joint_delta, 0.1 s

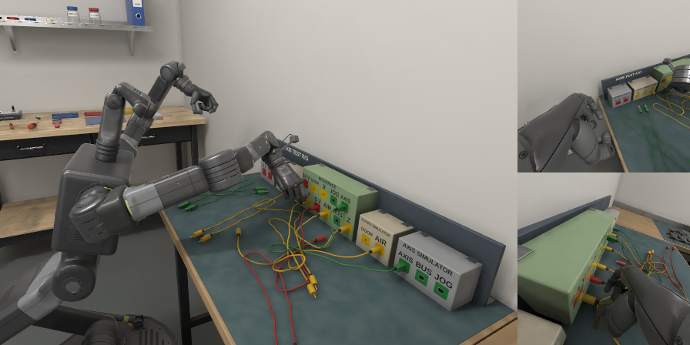R joints 126 7 -105 64 74 -102 140, 691 -99 53, 36 5 -93, 14 -99 0, 14, tips 17 26 106, 17 67 107, 6 43 73, -10 40 62, -21 40 55. L joints 147 73 -75 103 106 -94 59, 440 312 272, 8 -47 -88, -99 -17 0, 13, tips 17 -27 106, 17 -67 108, 6 -44 74, -10 -40 66, -21 -39 59. Torso joints 119. Base. Camera 258 -1035 531, 27 89 -35, 96 -28 2

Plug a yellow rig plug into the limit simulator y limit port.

R515525508557511478524501t500500500i500500501m500500501r500500502l500500501 L499500499500499501499499t500500499i500500500m500500500r500500500l500500500 B500500500
